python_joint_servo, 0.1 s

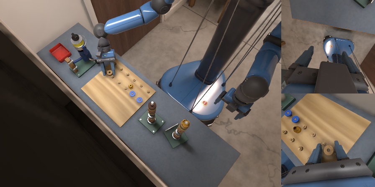R joints 31 16 66 38 -78 93, 551 -340 33, 39 46 -80, 76 -65 0, 42. L joints 5 -14 125 0 -111 -5, 338 240 125, 0 0 -100, 0 -100 0, 94. Torso joints 726. Base. Camera 759 162 892, -25 -30 -92, -70 72 -5
right.servo_j([0.534, 0.281, 1.151, 0.655, -1.358, 1.622])
right.gripper.move(0.042)
left.servo_j([0.094, -0.241, 2.181, 0.000, -1.939, -0.094])
left.gripper.move(0.094)
torso.move(0.726)
base.move(0.000, 0.000, 0.000)

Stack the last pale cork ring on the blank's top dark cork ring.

right.servo_j([0.535, 0.280, 1.145, 0.655, -1.352, 1.618])
